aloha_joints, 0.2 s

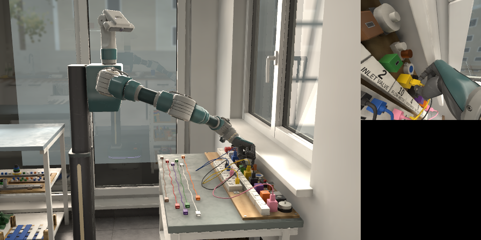R joints 74 25 -102 68 28 -72 54, 692 -205 885, 1 -61 -79, 100 0 1, 5, tips 17 32 124, 16 59 126, 6 45 65, -10 43 57, -22 42 52. Torso joints 766. Base. Camera 187 -1806 1434, 11 97 -20, 99 -11 1
[1.294, 0.438, -1.787, 1.182, 0.488, -1.252, 0.939, 0.05, 0.017, 0.032, 0.124, 0.016, 0.059, 0.126, 0.006, 0.045, 0.065, -0.010, 0.043, 0.057, -0.022, 0.042, 0.052, 0.766, 0.000, 0.000, 0.000]

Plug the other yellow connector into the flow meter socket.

[1.290, 0.449, -1.776, 1.190, 0.497, -1.235, 0.942, 0.00, 0.019, 0.046, 0.120, 0.018, 0.045, 0.121, 0.006, 0.045, 0.064, -0.010, 0.043, 0.056, -0.022, 0.042, 0.051, 0.766, 0.000, 0.000, 0.000]
